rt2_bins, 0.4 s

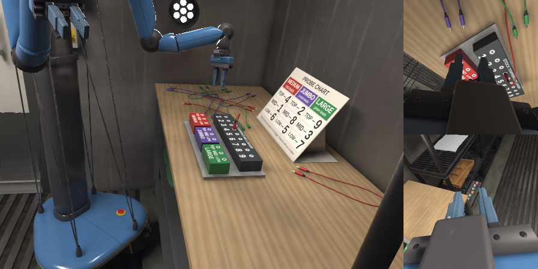R 523 -353 477, 89 -28 -37, -30 -96 0, 27. L 407 449 177, 10 -17 -98, 100 4 9, 27. Base. Camera 1058 -730 581, -46 77 -44, 83 56 10

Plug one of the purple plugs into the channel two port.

0 128 128 128 128 128 128 182 99 164 99 64 131 184 181 128 128 128
